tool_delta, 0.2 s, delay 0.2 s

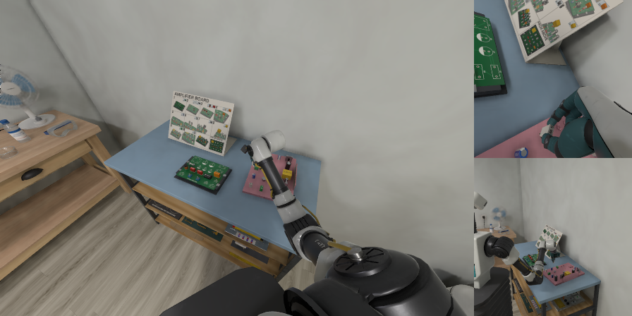R 89 541 551, 1 100 0, -31 1 95, 2, tips 15 35 124, 17 59 125, 6 44 64, -9 41 57, -21 40 52. Base. Head -26 41. Camera 636, 1 68 73, 100 -1 0

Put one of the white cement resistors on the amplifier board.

R625499502500500440498t501512496i501489496m500500499r499502499l500502499 B500500500 E501500
